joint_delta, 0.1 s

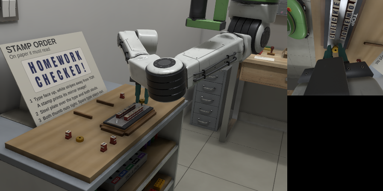R joints -75 75 91 125 -78 -98 -159, 653 74 73, 0 0 -100, 94 34 0, 22. Torso joints 374. Base. Camera 184 1010 487, 42 -84 -35, -88 -47 7

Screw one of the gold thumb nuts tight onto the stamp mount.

R496495508499509504504490 B500500500
